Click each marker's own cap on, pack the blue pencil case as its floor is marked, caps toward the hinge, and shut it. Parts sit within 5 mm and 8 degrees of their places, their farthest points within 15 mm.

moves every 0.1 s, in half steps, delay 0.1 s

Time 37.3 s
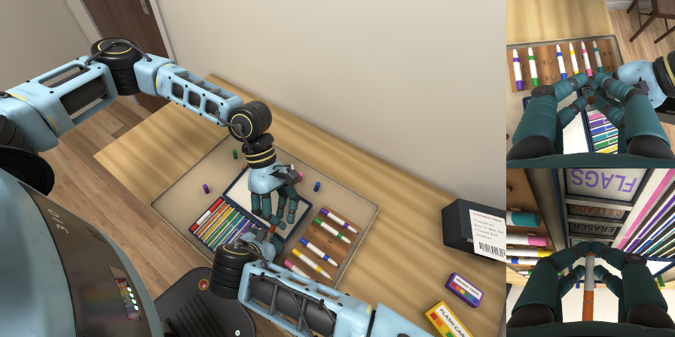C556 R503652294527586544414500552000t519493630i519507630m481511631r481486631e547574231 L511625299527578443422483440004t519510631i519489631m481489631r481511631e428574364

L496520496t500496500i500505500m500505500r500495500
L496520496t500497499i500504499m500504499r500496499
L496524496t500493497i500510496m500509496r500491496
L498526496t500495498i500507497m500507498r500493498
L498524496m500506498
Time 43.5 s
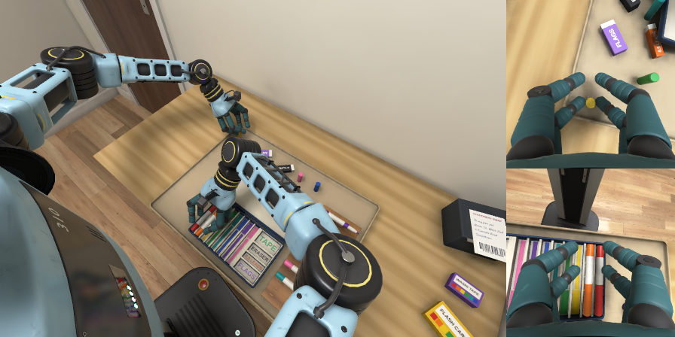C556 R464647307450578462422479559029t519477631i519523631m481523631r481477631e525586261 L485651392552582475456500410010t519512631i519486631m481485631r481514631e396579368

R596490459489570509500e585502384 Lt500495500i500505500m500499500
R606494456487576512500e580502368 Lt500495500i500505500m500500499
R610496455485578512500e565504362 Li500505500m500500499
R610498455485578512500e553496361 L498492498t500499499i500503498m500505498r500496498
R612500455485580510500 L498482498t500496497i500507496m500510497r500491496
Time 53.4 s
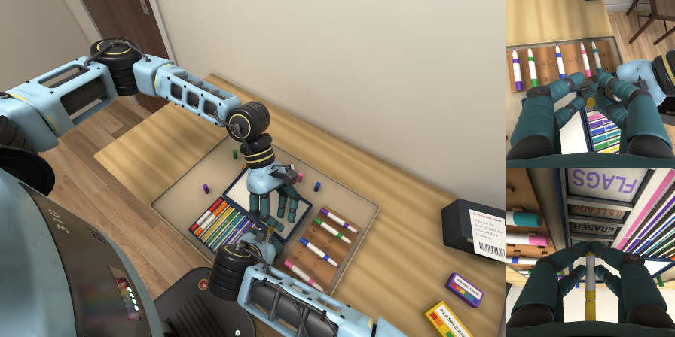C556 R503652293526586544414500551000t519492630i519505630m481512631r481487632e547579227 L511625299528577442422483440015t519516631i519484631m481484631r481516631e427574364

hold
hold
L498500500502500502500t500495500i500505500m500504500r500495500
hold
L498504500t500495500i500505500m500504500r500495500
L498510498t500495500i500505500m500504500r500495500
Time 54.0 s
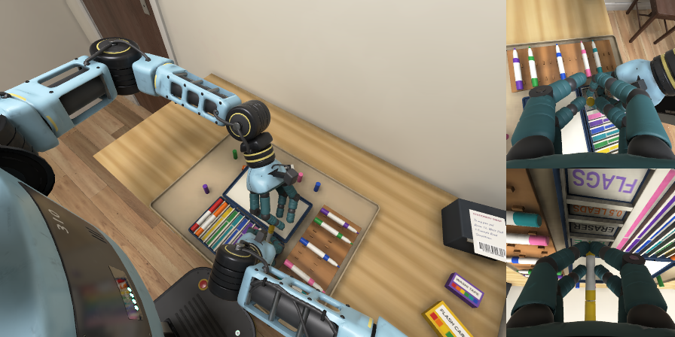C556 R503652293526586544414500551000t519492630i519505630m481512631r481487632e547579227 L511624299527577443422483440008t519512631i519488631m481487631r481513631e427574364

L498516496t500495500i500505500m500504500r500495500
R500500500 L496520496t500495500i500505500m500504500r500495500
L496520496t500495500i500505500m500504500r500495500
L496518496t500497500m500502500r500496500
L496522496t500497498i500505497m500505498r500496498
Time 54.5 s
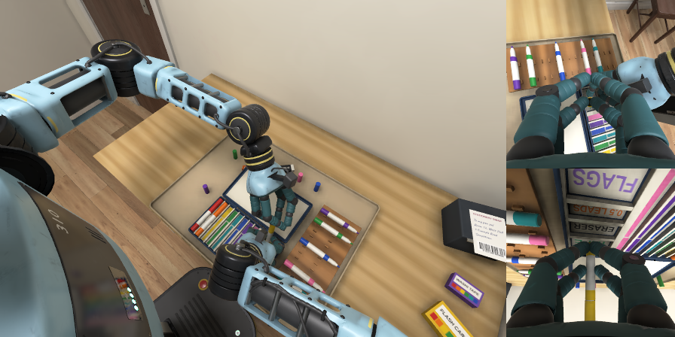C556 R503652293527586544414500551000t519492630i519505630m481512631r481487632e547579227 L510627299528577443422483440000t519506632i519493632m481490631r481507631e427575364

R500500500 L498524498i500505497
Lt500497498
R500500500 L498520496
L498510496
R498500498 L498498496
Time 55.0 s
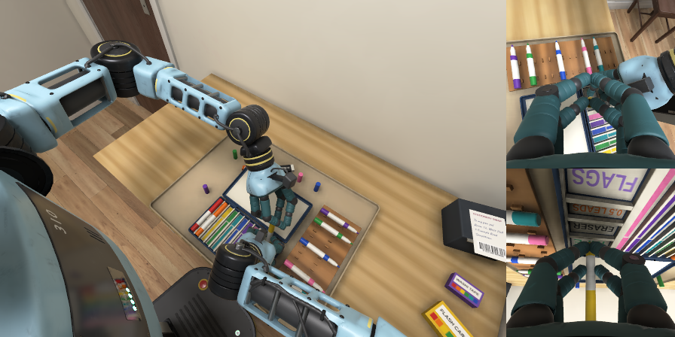C556 R503652294527586544414500551000t519492630i519505630m481512631r481487632e547579227 L510627300528577443422484440000t519506631i519493631m481490630r481506629e427575364

L500482498e500488502
L502468500e502482502
Ri500496499 L502468500t500498499i500504498
hold
hold
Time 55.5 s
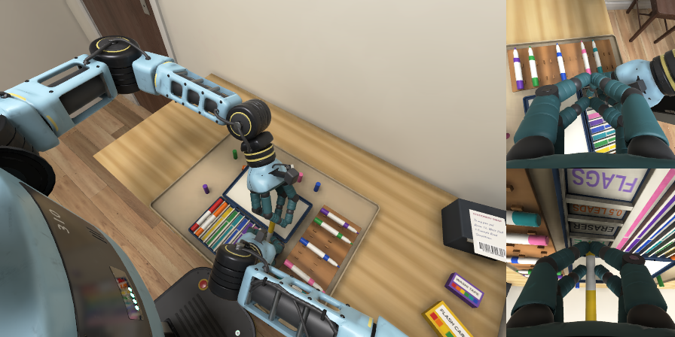C556 R503652294526586544414500551000t519492630i519505630m481512631r481487632e547579227 L511624300527578443422483440000t519506631i519493631m481492630r481506630e427573364

hold
hold
Li500503498
R500498498 L498498500
R500494498 L495492509500498500500t500503500i500498500m500498500r500503501
R500488498 L490484521502496500500t500513501i500488501m500489501r500513502
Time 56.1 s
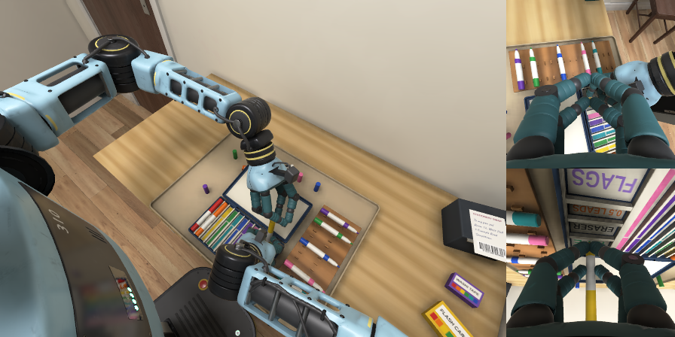C556 R503652293526586544414500551000t519492630i519505631m481512631r481487632e547579227 L511623300527577443422483440000t519506631i519493630m481492630r481506630e427572365

R496478500498500502500 L476472553504490498500t500519500i500481501m500483501r500519501
R492470501496500504500 L460464589508484497500t500517500m500484501r500517501
R476472505485500514500 L444468627510476497500m500490500r500511500
R459476511474500523500e498476532 L433480653512470497500t500503500
R438478517458498537500 L426490667512468497500
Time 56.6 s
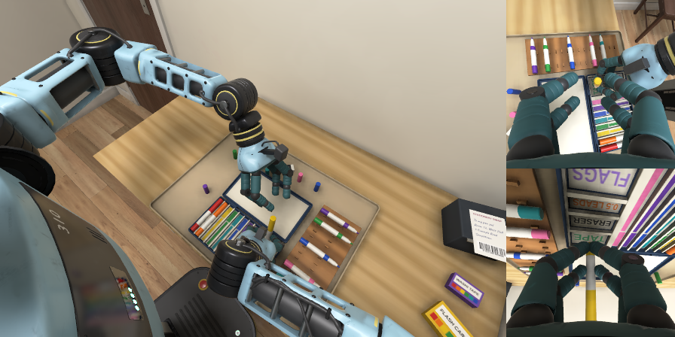C556 R502648294524587542414499551000t519492630i519505631m481512631r481487632e547577227 L506618312533579448427486433034t519526631i519475631m481476631r481524631e416569368

R422478523447498550500 L423502674512466497500e365488501
R411478528440498559500 L422522678514466496500e378492492
R405478533437498564500 L423546674514466496500e390502484
R403486535435496566500 L430580661514468496500e418514483
R406496537435496566500 L438610642512472497500e440518485
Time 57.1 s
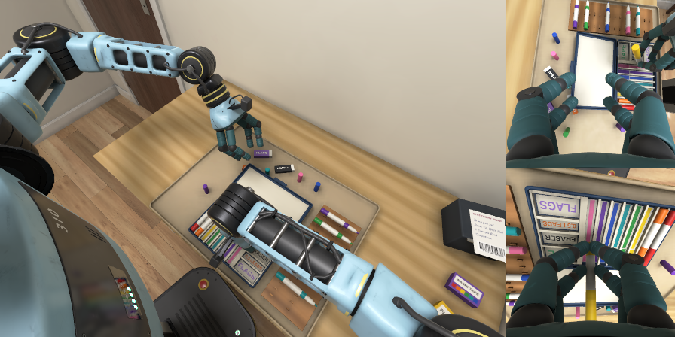C556 R487645297495599509415491553000t519492630i519505631m481512631r481487632e544575240 L492619347546581463444494418036t519526631i519474631m481474631r481526631e390568368

R412510536439498565500i500497498 L454624606510480499500
R419520533444498559500 L468620568506486499500
R436530525455500547500 L482592534
R456536517470500534500 L491560511
R475536509484500520500 L496530502
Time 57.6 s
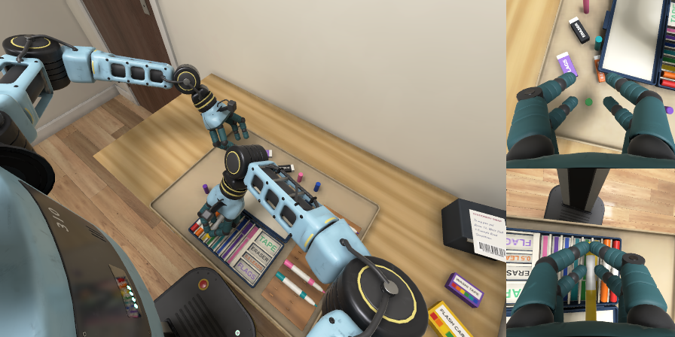C556 R470646304456584468421480557000t519492630i519505630m481512631r481487632e531586255 L483641368551582473455499411036t519526631i519474631m481474631r481526631e384572366

R488534501493500509500
R496524498
R500516498
hold
hold
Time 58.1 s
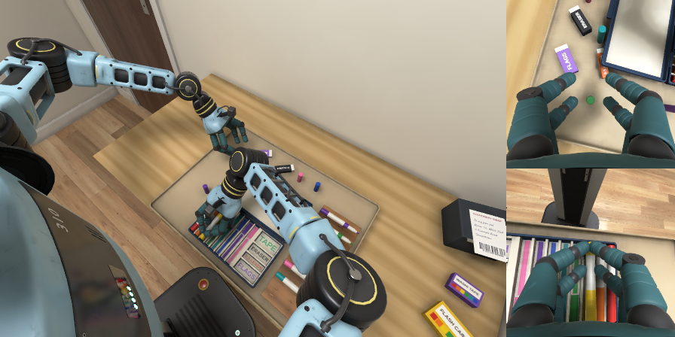C556 R466652305449577462422478559000t519492630i519505630m481512631r481487632e525592258 L483645368551582474456500410036t519526631i519474631m481474631r481526631e384573366

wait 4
R502500496 L502498496
hold
hold
hold
Ri500496499
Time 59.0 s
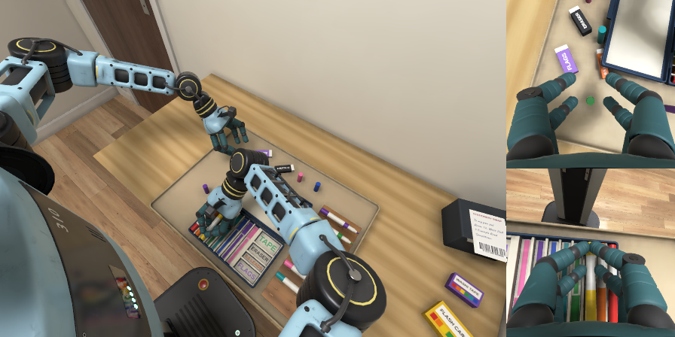C556 R467653305449577462422478559000t519492630i519505631m481512631r481487632e525592258 L483645368551582474456500410036t519526631i519474631m481474631r481526631e384573366

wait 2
R500496498t500500499i500498499m500494498r500506498 L500508498t500495500i500506500m500505500r500494500
Rt500494501i500507500m500501499r500499499 L500518498
R500494498t500487501i500516501m500508500r500492500 L500528498t500495500i500506500m500505500r500494500
Rt500486501i500518501m500510500r500490500 L500530496t500495500i500506500m500505500r500494500
R500492498m500510500r500491499 L500526496t500495500i500506500m500505500r500494500
R502486496m500505500 L500518498t500495500i500506500m500505500r500494500
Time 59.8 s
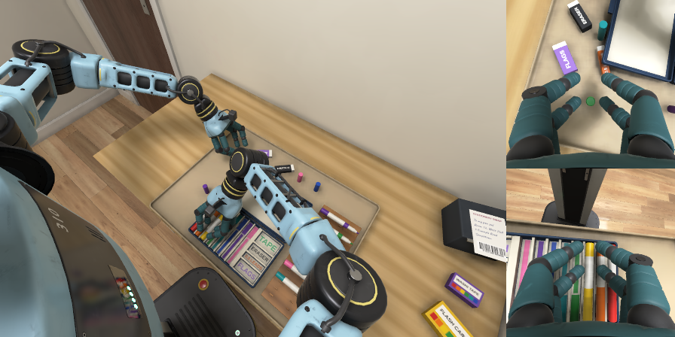C556 R467652305449577462422478559019t519481631i519517631m481518631r481482632e525592258 L483649368551582474456499410024t519520631i519480631m481480631r481520631e385575366

R506470497500504500500i500502500r500498500 L500510498t500495500i500506500m500505500r500494500
R516458496498510500500 Lt500495500i500506500m500505500r500494500
R542458497496524502500 Lt500495500i500506500m500505500r500494500
R568466496493538505500 Lt500495500i500506500m500501500r500499500
R598480497491554507500e556494429 Lt500495500i500506500m500500499r500500499
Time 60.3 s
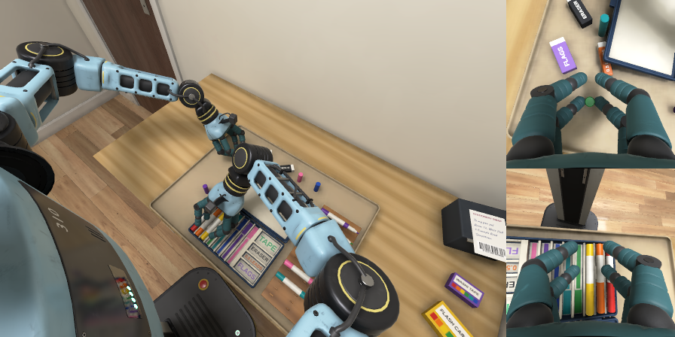C556 R469647305447577464426478563030t519477631i519523632m481523631r481477631e529590256 L483651368551582474456500410007t519512631i519489631m481485632r481513632e386575366

R616488497489566509500e559494415 Lt500495500i500506500
R629496497487574510500e554496409 Li500502500m500502500r500497499
R633496497487576510500e548496406 Lt500497498i500505497m500507498r500492497
R632498495487578510500e538498411 L500492498t500498498r500492498
R634498497487578510500e531496416 L500482498
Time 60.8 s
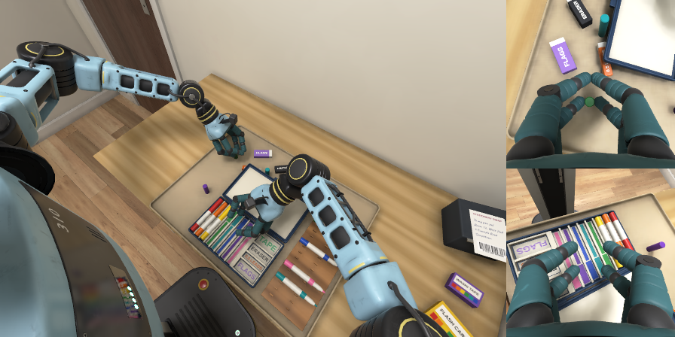C556 R491644306432572486461481590030t519477631i519523632m481523631r481477632e540589239 L483651368551582474456500410000t519507631i519494632m481485631r481512631e386576366

R636500497487578510500e523496423 L500456498i500504498
R636500497487576510500e518496429 L500432496
R636500497487576510500e513496436 L500414498
R636500497487578510500e512494446 L500410496
R634506497487576510500 L498428498
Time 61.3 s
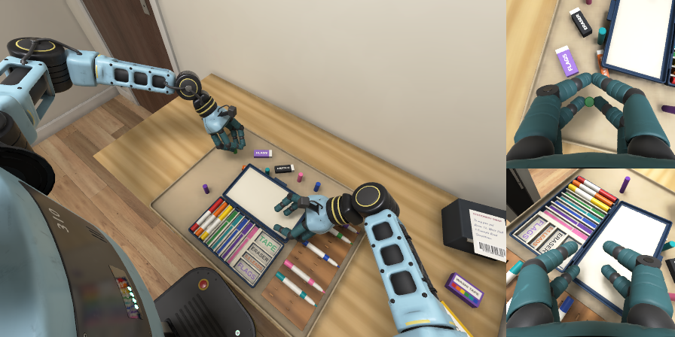C556 R518644307428567518514489598030t519477631i519523632m481523631r481477632e545588223 L483642368552582475456500410000t519507630i519494631m481485631r481511632e384573366

R629514497489572509500 L500450498
R608522498491562507500 L500472498500500500500
R582526497493548505500
R550522498494530503500
R526516499
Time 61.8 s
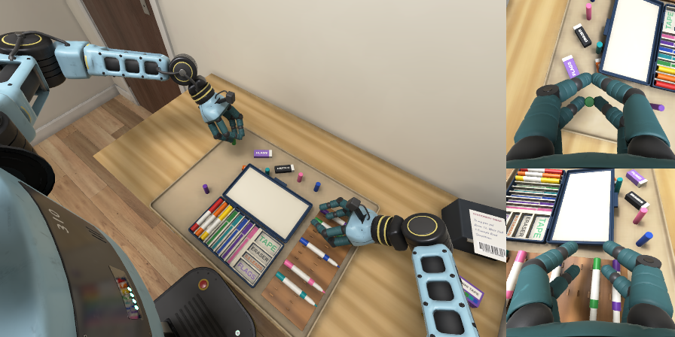C556 R542647307438565544557499582030t519477631i519523632m481523631r481477632e546588216 L483633368551582475456500410000t519507630i519494631m481485631r481511632e382570366

hold
hold
hold
R498500498
hold
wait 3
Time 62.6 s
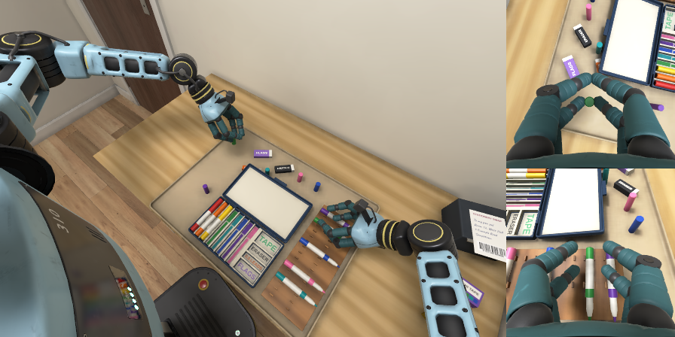C556 R546649307441566547562500578030t519477631i519523632m481523631r481477632e545589216 L483633368551582475456500410000t519507630i519494631m481485631r481511632e382570366

R496498498
hold
Lt500499499i500503498
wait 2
Li500503499
Lt500498500
R500500498t500505500i500494500m500494500r500506500
R500512498500502500500
R500524498t500506500i500494500m500494500r500506500 L498496498
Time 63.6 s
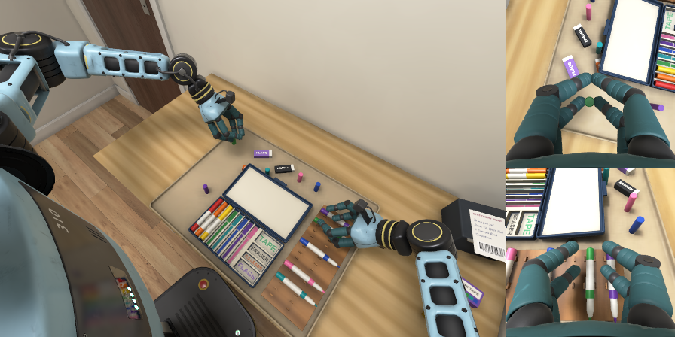C556 R545649307441566547562500578026t519479631i519521632m481521631r481479632e546589216 L483633368551582475456500410000t519508631i519494630m481485631r481511632e382570366

R498530498t500506500i500494500m500494500r500506500 L498492498t500498499
R498530498t500506500i500494500m500494500r500506500 L500486498
Rt500506500i500494500m500494500r500506500 L500482498
R500510496t500506500i500494500m500494500r500506500 L500478498
Rt500506500i500494500m500499500r500501500 L500476496
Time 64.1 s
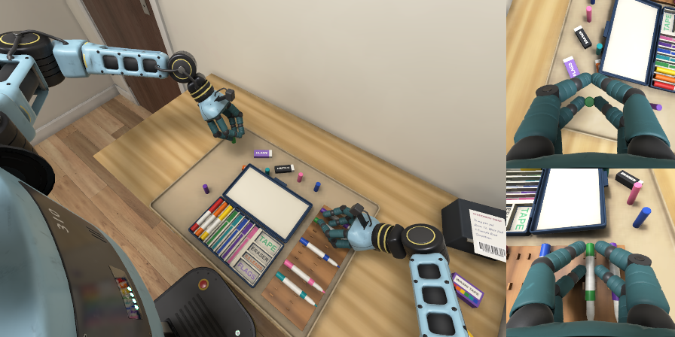C556 R545654307441565547563500578008t519488631i519512632m481513632r481486632e544591217 L483631368551582475456500410000t519507630i519494630m481485631r481511632e381569366

Rt500506500i500494499r500501499 L501474492500502500500
Rm500497499r500504499 L506474481500504500500
Rt500502498i500495497m500491497r500509497 L511474469498506500500
Rt500505497i500491496m500487495r500514495 L515474458496508500500
Rt500504497i500492496m500488495r500513495 L520474449496510502500
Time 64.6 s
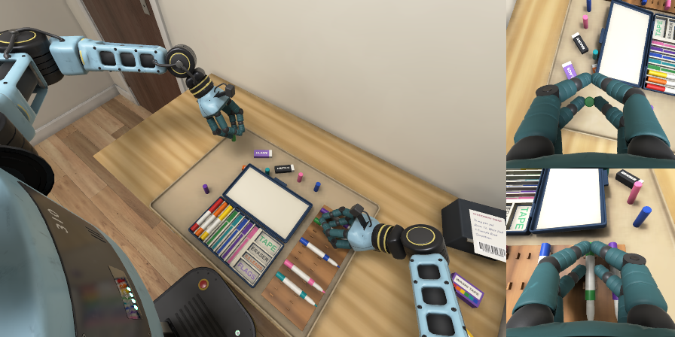C556 R545654307441566547563500578000t519493631i519507631m481512632r481487632e544591217 L484626365551582473454499411000t519507630i519494630m481485631r481511632e381569366

Rt500501499i500497498m500493497r500508497 L522474445496512502500
Rr500508497 L522474443496512502500
R500498498i500497499 L521472441496512500500
R500492498i500497499 L521474441496512500500
R500476498 L521476441496512500500e527494507
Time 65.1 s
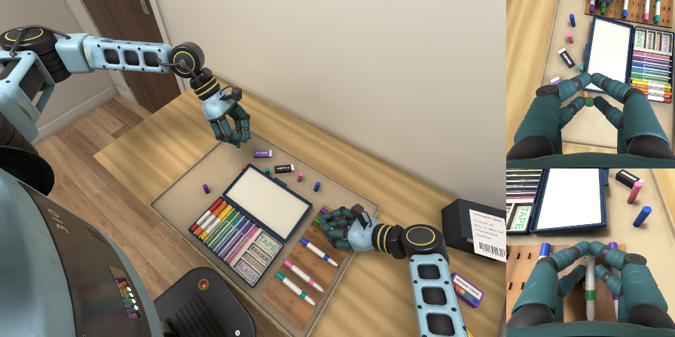C556 R545654307441566547563501578000t519493630i519506630m481512632r481487632e544591217 L488621354548582467448496415000t519507630i519494630m481485631r481511632e386568367

R496458498502498498500 L519480441496512500500e531494507
R486440498503492490500 L519484441494512501500e533496506
R473428493504482479500 L520490443494510501500e535498506
R454430489506468465500 L520494443496510500500
R438438485509456453500 L520498443496510500500
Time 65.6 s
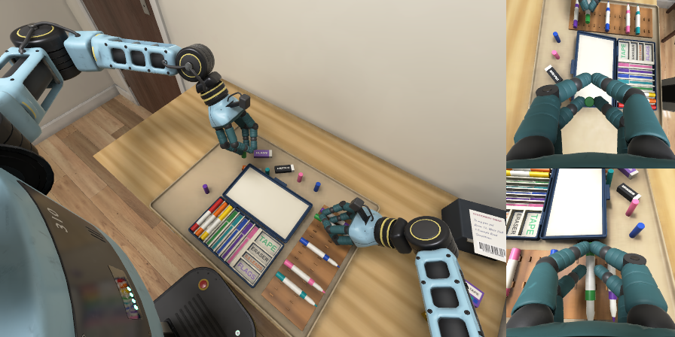C556 R543645307443569545559495581000t519493630i519506630m481512632r481487632e546587214 L493617343544581461441493419000t519507630i519494630m481485631r481511632e391567368

R428458482510446443500 L519498441496512502500
R423478481511442438500e511460491 L519498441496512502500
R423496479511440434500 L520498443496512500500
R423506477511438434500 L522500443496512500500
R425510476511438434500 L522500443494512501500
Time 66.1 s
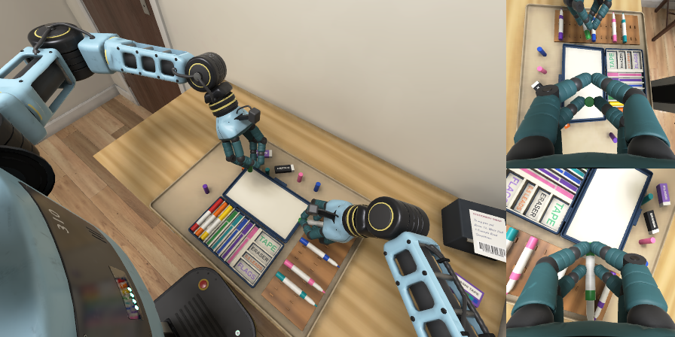C556 R529640303461586533519473594000t519493630i519506630m481512632r481487632e549579210 L497617332540580456435491425000t519507630i519494630m481485631r481511632e399568369

R427512476511438434500 L522500443494512501500e548500499
R431514478511438434500 L520498443496510500500
R433514477513440434500 L520498443496510500500
R437514479513440434500 L520498443496510500500
R439514479513440434500 L519500441496512500500
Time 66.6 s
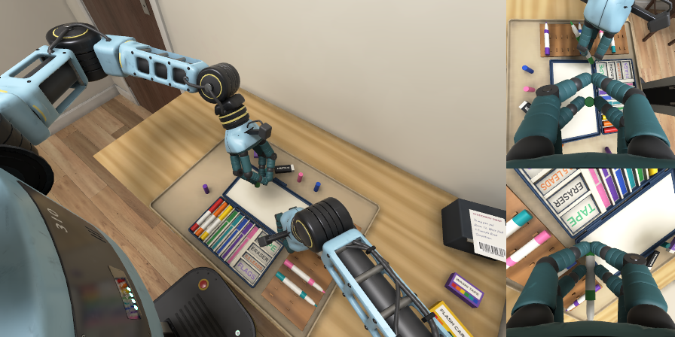C556 R516643298491595529465470588000t519493630i519506630m481512632r481487632e549575212 L502617320535579450429488430000t519507630i519494630m481485631r481511632e408568369

R441516481511438434500 L519500441496512500500
R446520482511440434500 L520502443496512500500
R450524484511444438500 L520506443496510500500
R458526487510452447500 L520508447496510500500
R469524489508464461500e491514543 L515510454496508500500
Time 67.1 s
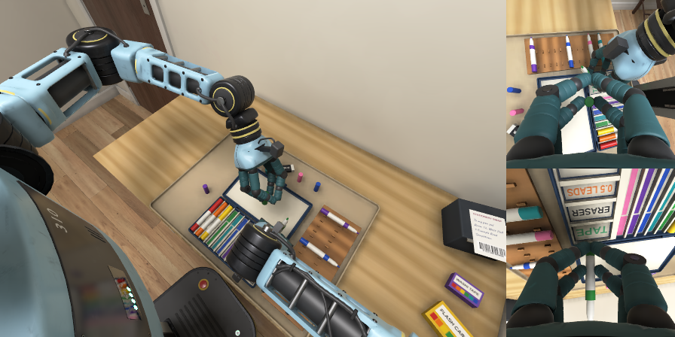C556 R506647295519590538423490563000t519493630i519506630m481512632r481487632e548577221 L506618309531578445424485436000t519507630i519494630m481485631r481511632e417570368

R479520492505478475500 L512510464496506500500
R490514497503488488500 L505506477498504500500
R496510498 L503504488e512500497
R498506498500498498500 Le506494499
R498502498 L500500498
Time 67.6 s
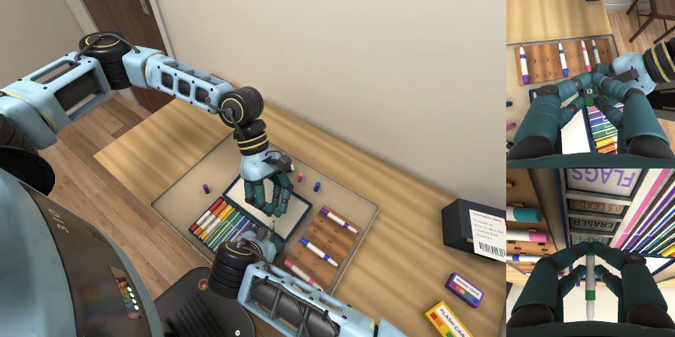C556 R503651294526586544414500552000t519493630i519506630m481512632r481487632e547580227 L508620304528577443422484440000t519507630i519494630m481485631r481511632e423571366

hold
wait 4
L496500500
hold
hold
hold
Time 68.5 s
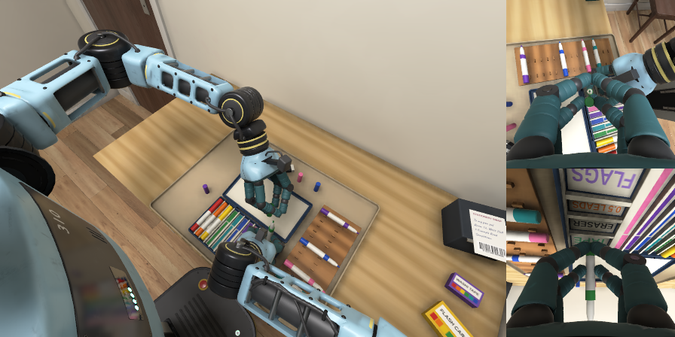C556 R503651294526586544414500552000t519493630i519506630m481512632r481487632e547580227 L508620304528577443422484440000t519507630i519494630m481485631r481511632e423571366

hold
L509498489498500500500
L516498480496500502500
L518504478
L510512483
L503524488
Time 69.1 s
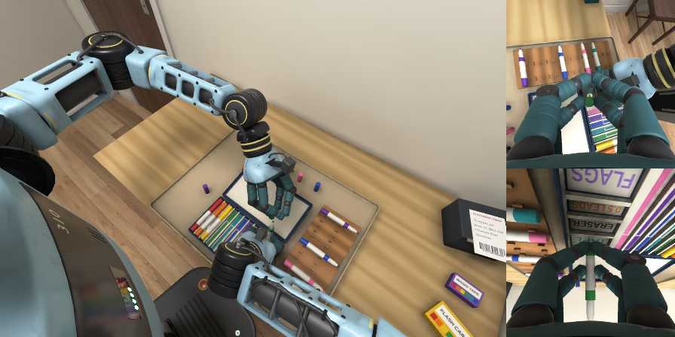C556 R503651294527586544414500552000t519493630i519506630m481512632r481487632e547580227 L510620302528577442422482440000t519507630i519494630m481485631r481511632e425571365

R498502498 L497534490
R498504500 L495538493
R498506500 L495538494
R500506500 L495532494
R500504498 L496526496
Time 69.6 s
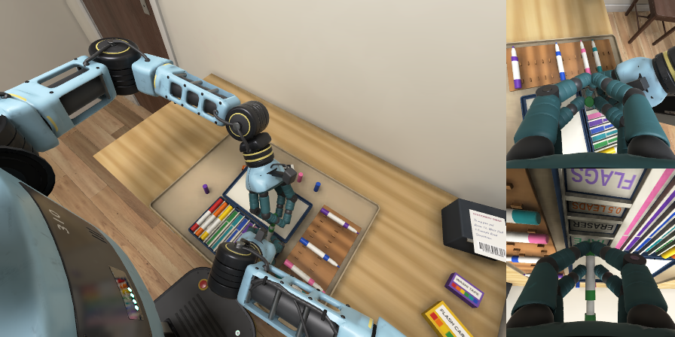C556 R503651294526586544414500552000t519493630i519506630m481512632r481487632e547580227 L510626300527576442422482440000t519507630i519494630m481485631r481511632e426574365

hold
hold
R498500498 L498502498
hold
hold
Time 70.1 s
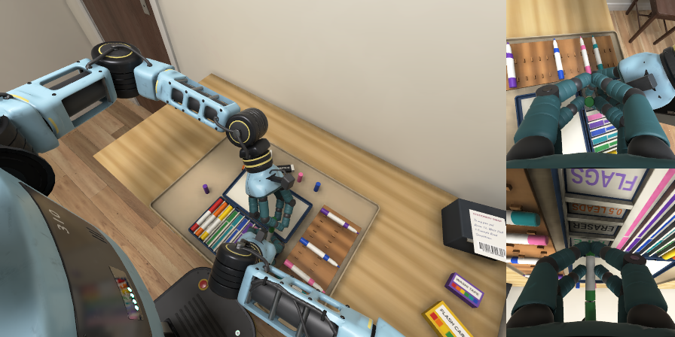C556 R503652294527586544414500552000t519493630i519506630m481512632r481487632e547580227 L510629300527576442422482440000t519507630i519494630m481485631r481511632e426576364

hold
L500496498t500499500i500503499m500505498r500495498
L500492500t500503500i500497500m500503499r500499499
L500486500t500507500i500492500m500500499r500503499
L500478502t500508501i500490501m500498500r500504500
L500474502t500506501
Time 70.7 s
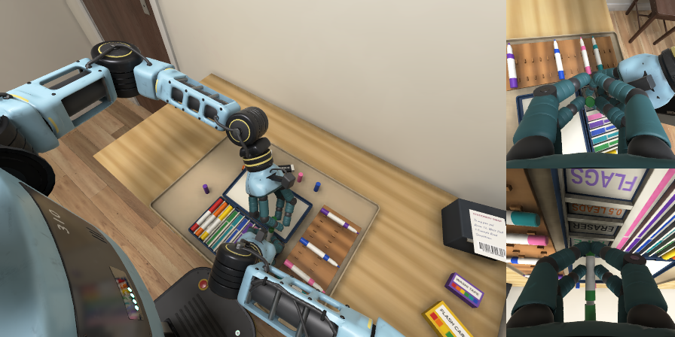C556 R503652294527586544414500552000t519493630i519506630m481512632r481487632e547581227 L510628300527576442422482440005t519512630i519490631m481485631r481514631e426575364

L500472504
L500478502t500501500i500498500r500501500
hold
hold
hold
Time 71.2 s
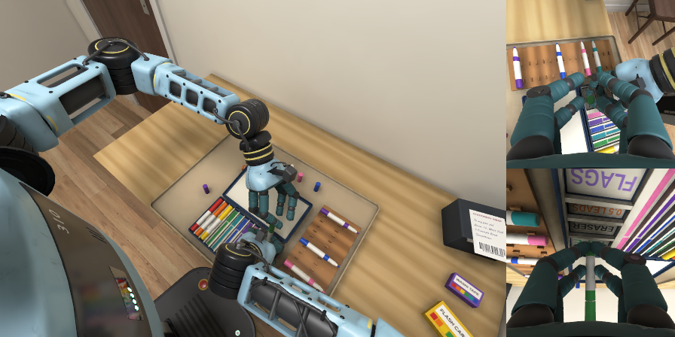C556 R503652294527586544414500552000t519493630i519506630m481512632r481487632e547581227 L510624300527576442422482440016t519516631i519484631m481484631r481516631e426574365

hold
L502500498t500495500i500505500m500505500r500494500
L504502498502500500500
L502506496t500495500i500505500m500505500r500494500
L500510496t500494500i500505500m500505500r500494500
L498514496t500495500i500505500m500505500r500494500
